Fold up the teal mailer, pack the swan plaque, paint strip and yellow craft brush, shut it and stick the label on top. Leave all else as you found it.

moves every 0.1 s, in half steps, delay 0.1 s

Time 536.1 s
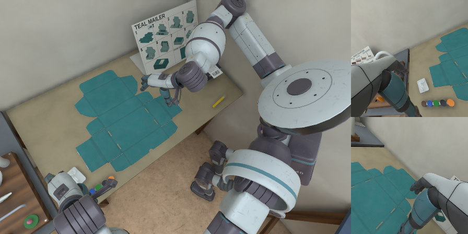C564 R512687362500600500416500555119t521486652i530630654m506630655e589637450 L448681264499600500584501446119t521513652i530370654m506370654e525691173

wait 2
B499503499
B497507497
B496510495
B495513494
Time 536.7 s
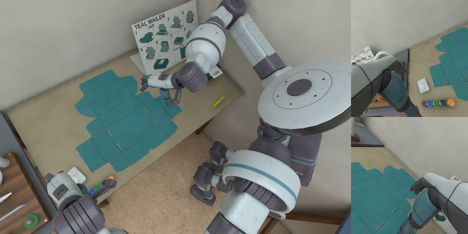C564 R512687361500600500417500555119t521486652i530630654m506630655e590637448 L447681263499600500583501445119t521513652i530370654m506370654e524691171

B494516493
B493520492
B492522490
B490525489
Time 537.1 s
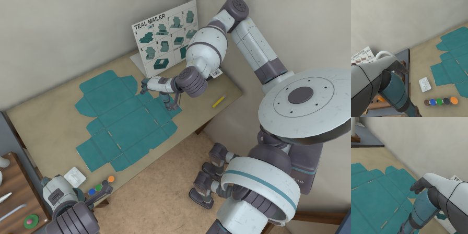C564 R511687357500600500418500557119t521486652i530630654m506630655e591637443 L445681260499600500582501443119t521513652i530370654m506370654e521691168

B489527488
B489530487
B488532486
B487534485
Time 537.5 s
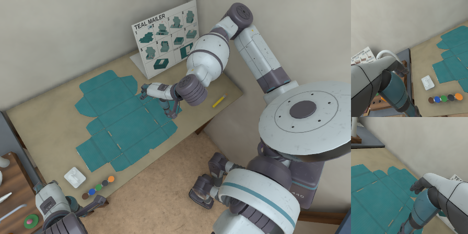C564 R511687349500600500420500560119t521486652i530630654m506630655e594637433 L441681255499600500580501440119t521513652i530370654m506370654e514691160

B487536485
B487537484
B486538483
B485539482
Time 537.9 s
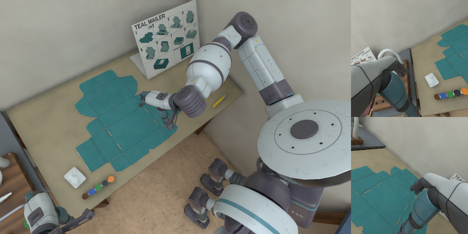C564 R510687339500600500423500563119t521486652i530630654m506630655e596637420 L436681248499600501577501437119t521513652i530370654m506370654e504691151

B485540482
B485541483
B485541483
B485541482
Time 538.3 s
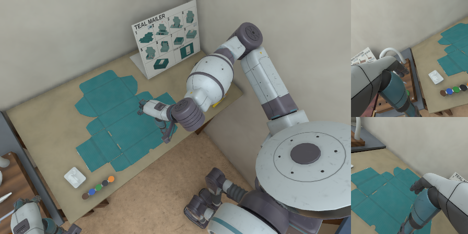C564 R508687329500600500426500567119t521486652i530630654m506630655e599637405 L430681242499600500574501433119t521513652i530370654m506370654e493691141

B485541482
B485540482
B485539483
B486538484
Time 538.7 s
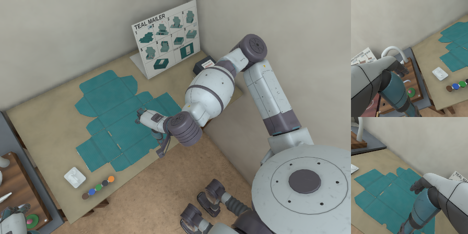C564 R506687318500600500430500571119t521486652i530630654m506630655e600637389 L423681235499600501570501429119t521513652i530370654m506370654e481691131

B486536484
B487535485
B488533485
B489531487
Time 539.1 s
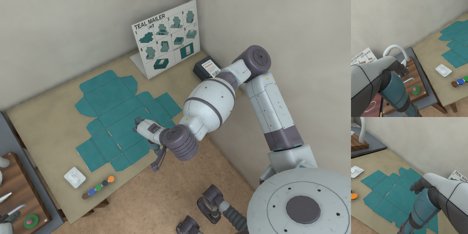C564 R504687308500600500433500574119t521486652i530630654m506630655e601637375 L417681230499600501567501426119t521513652i530370654m506370654e470691123

B489528487
B490526489
B491523490
B492520491
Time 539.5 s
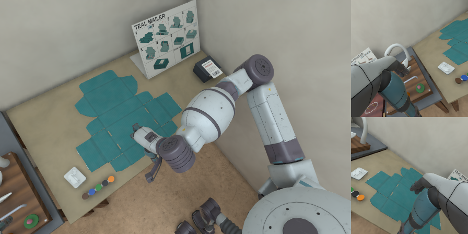C564 R501687301500600500436500577119t521486652i530630654m506630655e601637362 L412681225499600501564501423119t521513652i530370654m506370654e459691116

B493518492
B495515493
B496511495
B497508497
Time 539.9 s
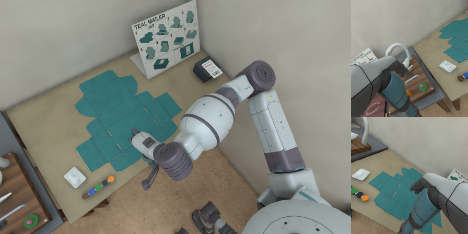C564 R500687297500600500437500578119t521486652i530630654m506630655e601637357 L409681224499600501563501422119t521513652i530370654m506370654e455691114

B498505498
hold
hold
hold
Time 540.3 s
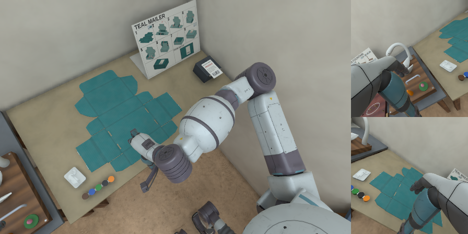C564 R500687296500600500438500578119t521486652i530630654m506630655e601637355 L408681223499600501562501422119t521513652i530370654m506370654e453691113

R500496500 L500496500
R500488500e496518501 L500488500e500486497
R500478500e493524501 L501478499e501474496
R500472500e494516500 L500470500e503464494
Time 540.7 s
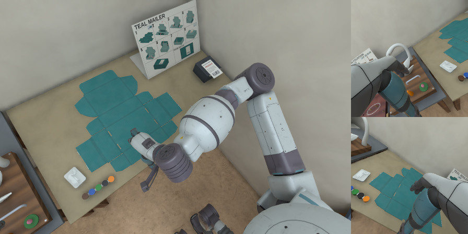C564 R500685296500600500438500578119t521486652i530630654m506630655e601638355 L408679223499600501562501422119t521513652i530370654m506370654e453690113

R500464500e494504497 L500462500e503458494
R500454500501500501500e496494496 L500454500e501448493
R500448500e497490494 L501448499e500442492
R500444500e494486494 L500444500501500501500e499440493
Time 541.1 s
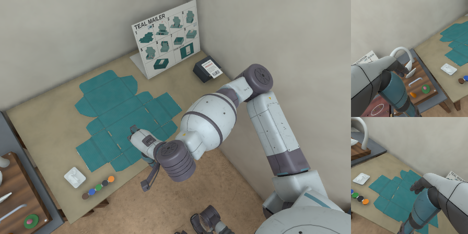C564 R500675296499600501438499578119t521486652i530630654m506630655e600639355 L408669223499600501562501422119t521513652i530370654m506370654e453677111

R500456500e497484494 L500454500e500452494
R500462500e499482496 L500462500e501460496
R500464500e499480496 L500464500e501460499
R500462500e500478494 L500462500e501458499
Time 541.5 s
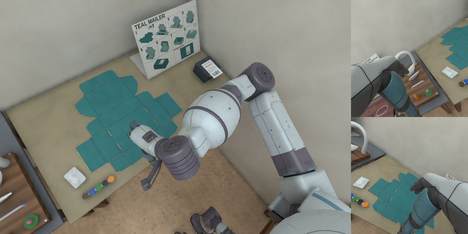C564 R500667296500600501438499578119t521486652i530630654m506630655e600636354 L408661223499600501562502422119t521513652i530370654m506370654e453670110

R500460500e500474494 L500460500e503454497
R500452500e499470493 L500452500e501446496
R500452500e500470494 L500452500e500448497
R500458500e500472494 L500456500e500454497
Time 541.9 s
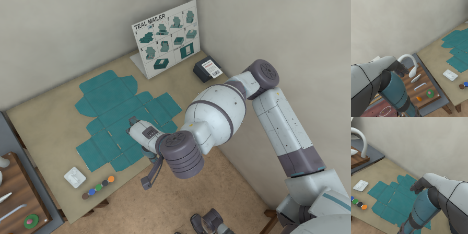C564 R500657296499600501438499578119t521486652i530630654m506630655e600631352 L408651223499600501562502422119t521513652i530370654m506370654e453659109

R500464500e500474494 L500464500e503462497
R500458500e501472493 L500460500e503456497
R500454500501500501500e501468493 L500454500e503450497
R500454500e503466491 L500452500e503450494
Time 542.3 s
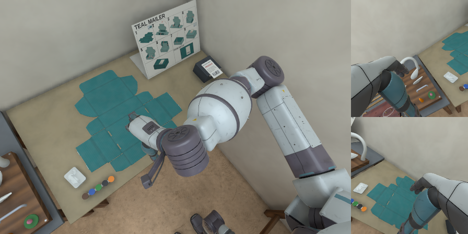C564 R500648296500600501438499578119t521486652i530630654m506630655e600625351 L408643223499600501562502422119t521513652i530370654m506370654e453650109

R501456499e503468491 L501454499e503452494
R501456499e503468491 L500456500501500501500e504452496
R500460500e504468490 L500460500e504454496
R500460500e506468489 L500460500e504454496
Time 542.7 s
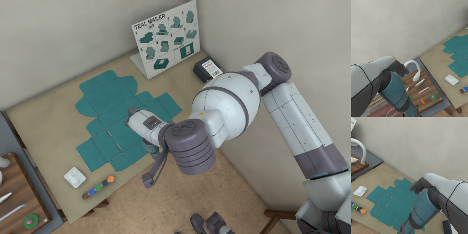C564 R500639296499600501438499578119t521486652i530630654m506630655e600618349 L408633223498600502562502422119t521513652i530370654m506370654e454639108

R500458500e507464487 L500456500e504450496
R500456500e508464486 L501454499e506446494
R501456501e510464484 L501456499e507446493
R501456499e511466483 L500458500e506448494
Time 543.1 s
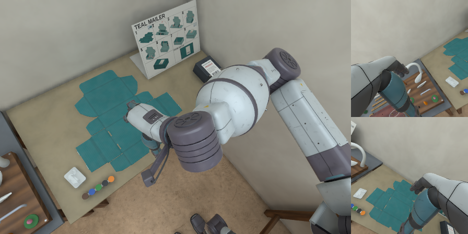C564 R500630296499600501438499578119t521486652i530630654m506630655e602611347 L409624223498600502562503422119t521513652i530370654m506370654e455628107

R500460500e513468482 L500460500e507450496
R500462500e513472479 L500460500e506454497
R500470500e514478477 L500468500e507462499
R500482500e517484474 L499480501499500499500e507470501
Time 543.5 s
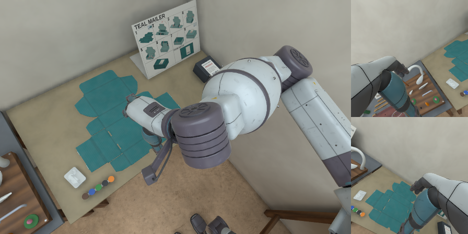C564 R500621296499600501438499578119t521486652i530630654m506630655e604604343 L409615223498600502562503422119t521513652i530370654m506370654e456617106

R499492501499500499500e513498479 Le506480503
R500502503e504516484 L499502504499500499500
R500510503e497524494 L500512503
R497500503
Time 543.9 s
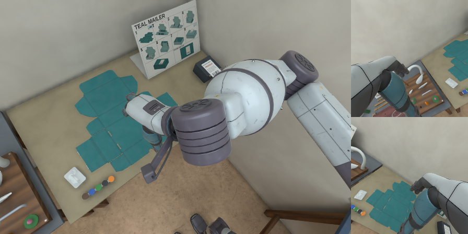C564 R500621296501600500438500578119t521486652i530630654m506630655e607603339 L409615223500600500562500422119t521513652i530370654m506370654e457613107

hold
hold
hold
E494491
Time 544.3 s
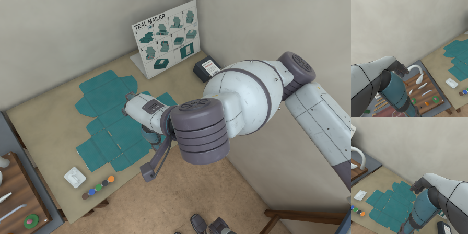C564 R500621296500600500438500578119t521486652i530630654m506630655e607605339 L408615223500600501562501422119t521513652i530370654m506370654e457614107

R500498500 E483474
E473460
E475463
hold
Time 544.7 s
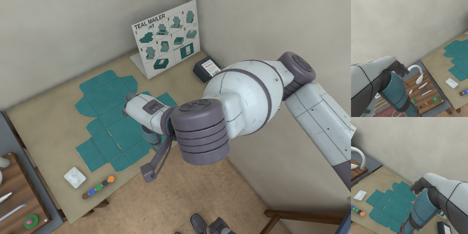C564 R500621296500600500438500578119t521486652i530630654m506630655e607605339 L408615223500600501562501422119t521513652i530370654m506370654e457613107

hold
L500498500
hold
hold
hold
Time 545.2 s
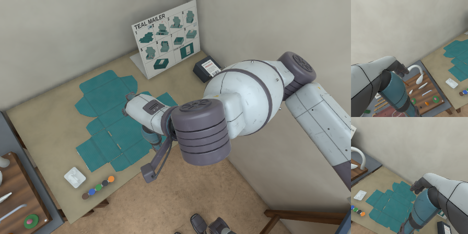C564 R500621296500600500438500578119t521486652i530630654m506630655e607605339 L408614223499600501562501422119t521513652i530370654m506370654e457613107

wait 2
R498500503
R493504512497500500500e501512498
R488508521496498502500e505526497
R485510529495498503500e508534496
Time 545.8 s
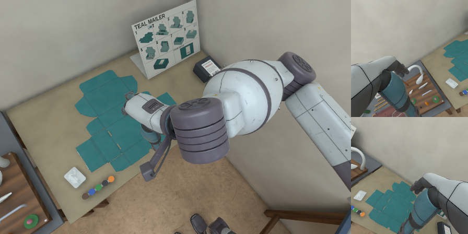C564 R499621297500600500438500578119t521486652i530630654m506630655e607606339 L408614223499600501562501422119t521513652i530370654m506370654e457613107

R483514538495496503500e511540496
R481520546495496503500e514550496
R481526556493498505500e516558492
R482532568495498506500e520562491
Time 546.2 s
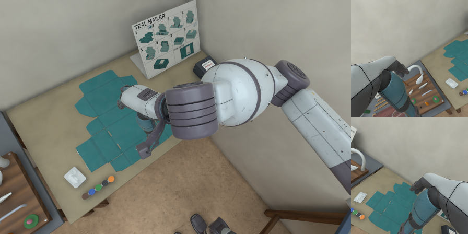C564 R496624305498600496436502576119t521486652i530630654m506630655e609614338 L408615223499600501562501422119t521513652i530370654m506370654e457613107

R486540578495498506500e526568487
R490550587496498505500e528574484
R497560594496498505500e532576482
R504570601e535578479
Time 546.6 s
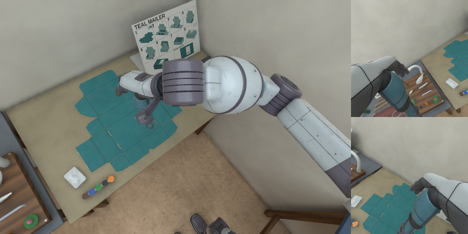C564 R492632320495599491434504575119t521486652i530630654m506630655e613628335 L408614223499600501562501422119t521513652i530370654m506370654e457613107

R515580606500502503500e538578474
R524586608e541576471
R534596609502502501500e544574471
R544606606502502497500e544572471
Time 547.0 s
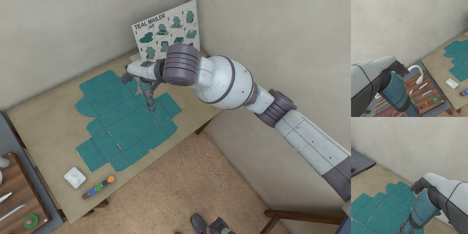C564 R495651345494599489434504575119t521486652i530630654m506630655e623647328 L408614223499600501562501422119t521513652i530370654m506370654e457613106

R553608601504504495500e543566468
R561606594504504495500e545560466
R565604585505504494500e542554467
R567602573506502492500e540550468
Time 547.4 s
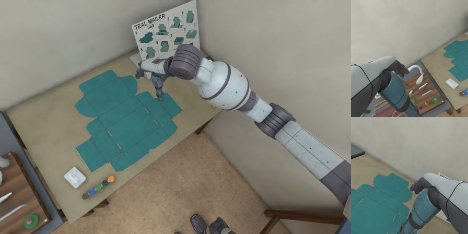C564 R505670364497599489435506576119t521486652i530630654m506630655e629657324 L408614223499600501562501422119t521513652i530370654m506370654e457613106

R564596564506502492500e536544470
R562584554503502492500e531536474
R553572542503502492500e527530478
R545558533e522522482
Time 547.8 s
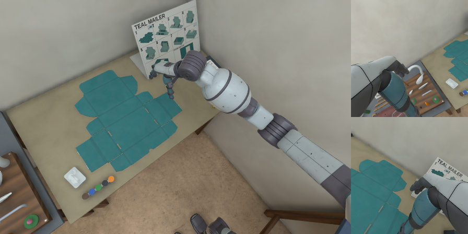C564 R519691378502600492437508577119t521486652i530630654m506630655e637666317 L408614223499600501562501422119t521513652i530370654m506370654e457613106

R534544522502500494500e517516485
R523524513e509508492
R509512505
hold
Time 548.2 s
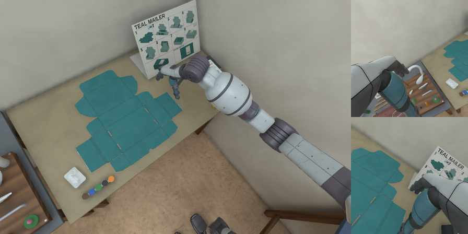C564 R526700383505600493437509577119t521486652i530630654m506630655e640670315 L408614223499600501562501422119t521513652i530370654m506370654e457613107

R500498500
hold
hold
hold
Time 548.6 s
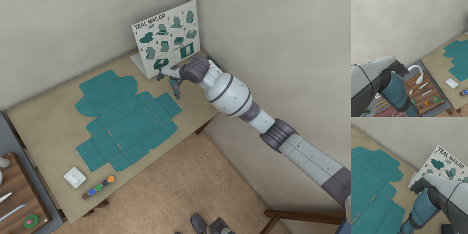C564 R527701383506600493437509577119t521486652i530630654m506630654e640670314 L408614223499600501562501422119t521513652i530370654m506370654e457613107

L519536518500502500500t500498501i500502501m500502500
L535574536500506500500t500495501i500506501m500506500
L546596544500508500500t500492501i500508501m500509500
L546592544500508500500t500490501i500509500m500510500
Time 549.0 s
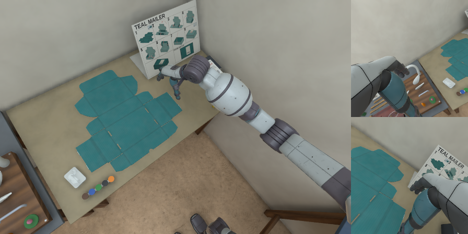C564 R527701383506600493437509577119t521486652i530630654m506630655e640670314 L413624228499600501560501420114t522510653i530376655m506374654e458616107

L545590543500508500500t500490500i500509500m500510500
R500500500 L545590543500508500500t500490500i500510500m500511500
L545590543500508500500t500490500i500510500m500511500
L545592543500508500500t500489500i500510500m500511500
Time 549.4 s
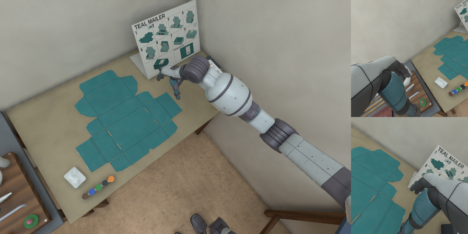C564 R527701383506600493437509577119t521486652i530630654m506630655e640670314 L424646238499600500555500416085t522495653i530390655m506390654e460629110

L545590543500506500500t500489500i500510500m500510500
L546592542500506500500t500490500i500511500m500510500
L545590543500508500500t500491500i500511500m500511500
L545590543500508500500t500491500i500506500m500510500
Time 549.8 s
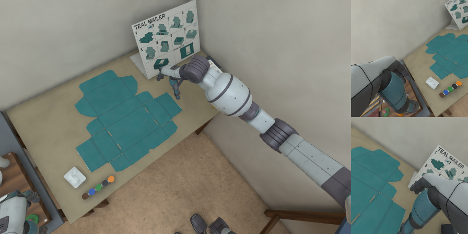C564 R527701383506600493437509577119t521486652i530630654m506630654e640670314 L432663246500600500551500414061t522483653i530402655m506401654e462637114

L545590543502508501500t500492500i500505500m500505500
L548592543502508501500t500498500i500504500m500503500
L546590542500508500500t500497500
L545590543500508500500t500496499i500504499m500503499
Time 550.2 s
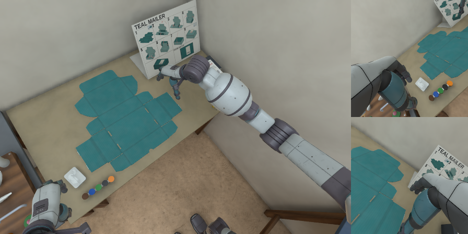C564 R527701383506600493437509577119t521486652i530630654m506630655e640670314 L442682256500600500546500411046t522476653i530409655m506409654e466650120

L545590543500506500500t500499500i500501500m500501500
L545590543500506500500
L543586539502508501500t500501500i500499500
L537584534
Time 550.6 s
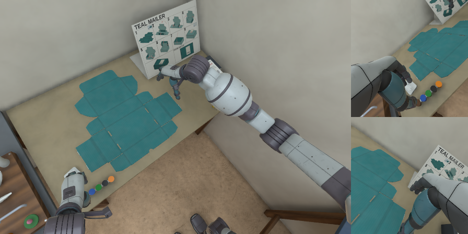C564 R527701383506600493437509577119t521486652i530630654m506630655e640670314 L451701265500600499542500409043t522474653i530411655m506411654e472661127

L524574521500504500500
L511560509
L503534502
hold
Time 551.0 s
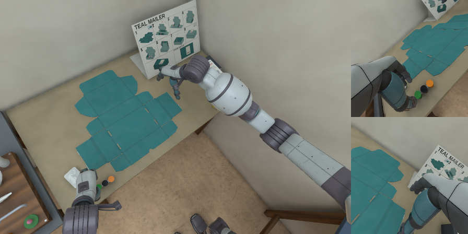C564 R527701383506600493437509577119t521486652i530630654m506630654e640670314 L455715269500600499539499408043t522474653i530410654m506410654e477669131

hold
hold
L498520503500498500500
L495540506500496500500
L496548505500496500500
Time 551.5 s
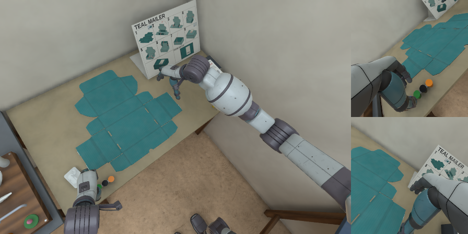C564 R527701383506600493437509577119t521486652i530630654m506630654e640670314 L455718269500600499540500408043t522474653i530410654m506410654e479671132

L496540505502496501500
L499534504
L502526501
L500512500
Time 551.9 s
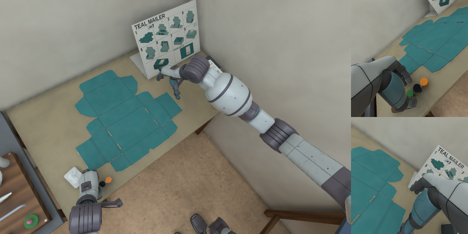C564 R527701383506600493437509577119t521486652i530630654m506630655e640670314 L454726270500600500542500409043t522474653i530410654m506410654e481674133

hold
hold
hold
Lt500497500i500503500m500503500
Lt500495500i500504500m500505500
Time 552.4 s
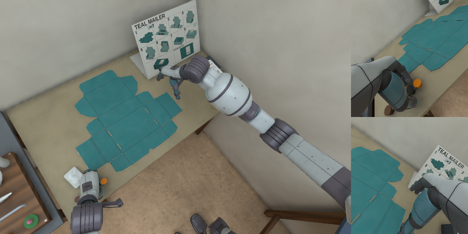C564 R527701383506600493437509577119t521486652i530630654m506630654e640670314 L454727270499600500542500409043t522474653i530410654m506411654e481674133

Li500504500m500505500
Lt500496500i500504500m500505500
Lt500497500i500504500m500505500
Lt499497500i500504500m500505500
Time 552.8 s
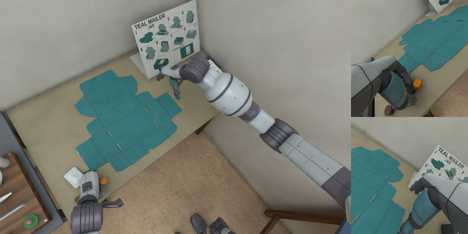C564 R527701383506600493437509577119t521486652i530630654m506630654e640670314 L454727270499600500542500409032t522469653i530416654m506417654e481674133

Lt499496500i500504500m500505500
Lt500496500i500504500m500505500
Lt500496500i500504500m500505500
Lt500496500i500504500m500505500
